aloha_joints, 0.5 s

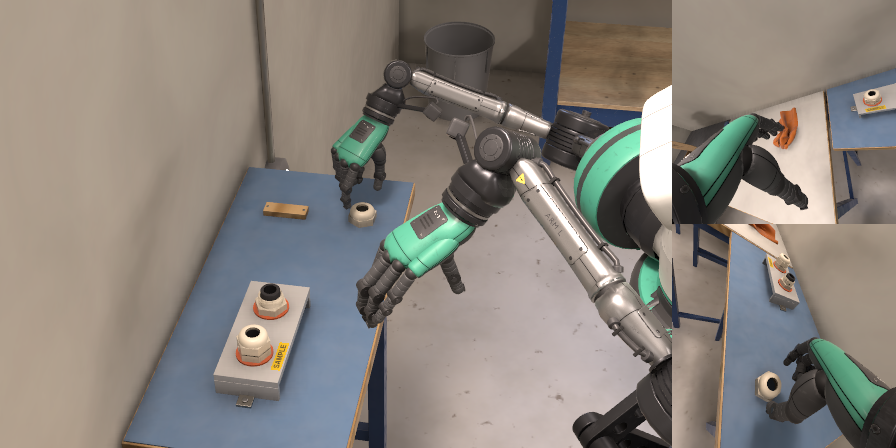R joints -20 60 55 88 93 -86 -52, 364 -593 59, 1 1 -100, 88 47 1, 41, tips 15 8 124, 15 85 125, 6 43 74, -10 40 66, -21 39 60. L joints 130 23 -80 94 84 -98 70, 487 0 344, 0 0 -100, -100 0 0, 96, tips 15 12 123, 21 -106 124, 4 -106 125, -13 -107 122, -28 -104 102. Torso joints 210. Camera 845 956 1243, -21 -76 -61, -96 29 -3
[2.263, 0.406, -1.389, 1.640, 1.470, -1.712, 1.217, 1.00, 0.015, 0.012, 0.123, 0.021, -0.106, 0.124, 0.004, -0.106, 0.125, -0.013, -0.107, 0.122, -0.028, -0.104, 0.102, -0.357, 1.053, 0.968, 1.534, 1.616, -1.500, -0.900, 0.43, 0.015, 0.008, 0.124, 0.015, 0.085, 0.125, 0.006, 0.043, 0.074, -0.010, 0.040, 0.066, -0.021, 0.039, 0.060, 0.210]

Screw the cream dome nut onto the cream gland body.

[2.264, 0.406, -1.388, 1.640, 1.471, -1.712, 1.217, 1.00, 0.015, 0.012, 0.123, 0.021, -0.106, 0.124, 0.004, -0.106, 0.125, -0.013, -0.107, 0.122, -0.028, -0.104, 0.102, -0.374, 1.033, 0.895, 1.517, 1.603, -1.424, -0.933, 0.39, 0.015, 0.011, 0.124, 0.015, 0.082, 0.125, 0.006, 0.043, 0.075, -0.010, 0.040, 0.066, -0.022, 0.039, 0.060, 0.210]
